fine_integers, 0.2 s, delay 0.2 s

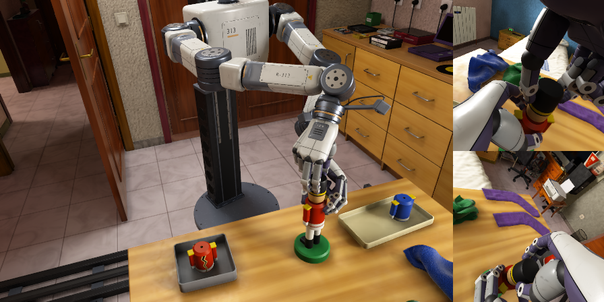R 743 -216 223, 1 0 -100, 35 -94 0, 35, tips 14 21 124, 24 70 125, 7 71 125, -10 41 57, -22 41 51. L 741 -211 154, 25 -75 -61, -95 -32 0, 41, tips 15 -18 124, 23 -74 126, 6 -74 125, -10 -43 56, -22 -41 51. Base. Camera 1168 -683 697, -74 41 -53, 52 85 -7
74326,-21639,22287,-30878,-5633,-102,3473,1392,2098,12442,2374,7044,12505,667,7097,12524,-976,4143,5691,-2159,4070,5130,74094,-21092,15368,19796,-14215,9730,4080,1466,-1810,12422,2344,-7393,12554,647,-7387,12532,-971,-4306,5617,-2161,-4142,5133,0,0,0

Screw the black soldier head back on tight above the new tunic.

74307,-21638,22224,-29968,-9394,-32,4567,1472,1630,12445,2381,7600,12518,670,7629,12544,-978,4141,5799,-2158,3971,5234,74121,-21069,14997,19865,-14211,9702,2627,1563,-4680,11724,2159,-5847,12221,582,-5875,12088,-981,-4330,5604,-2105,-4095,5171,1,1,3
